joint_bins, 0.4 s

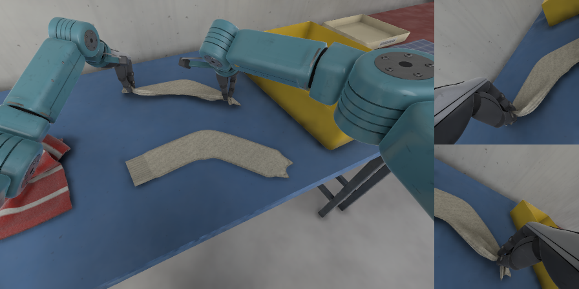R joints 106 -1 -96 51 -124 74 -102, 724 -29 40, 4 -1 -100, 95 -32 4, 0, tips 15 37 126, 22 49 125, 4 48 126. L joints 81 21 -32 55 34 -70 10, 767 276 38, 4 0 -100, -100 4 -4, 0, tips 15 -35 126, 22 -47 125, 4 -48 126. Torso joints 161. Base. Head 0 50. Camera 213 0 407, 64 0 -77, 0 -100 0

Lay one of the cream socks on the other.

149 169 137 196 135 146 128 0 128 128 128 128 128 128 128 128 128 120 138 130 207 115 70 178 1 128 128 128 128 128 128 128 128 128 128 128 128 128 128 128
